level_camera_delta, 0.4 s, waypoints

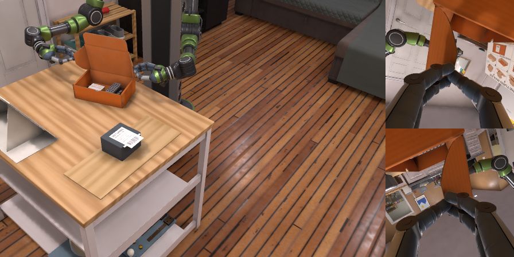R -522 884 1587, 98 10 -15, 17 -31 93, 0, tips 0 -7 144, 12 1 146, -12 2 146. L -203 885 1498, -92 10 37, -33 30 -90, 0, tips 0 5 145, 12 -2 147, -12 -4 146. Base. Camera 1051, 4 63 78, 100 -6 0

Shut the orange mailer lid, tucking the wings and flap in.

R509500491502497499500t500503499i500497499m500496499 L490500498502503500501t500496499i500504498m500503499 B500500500
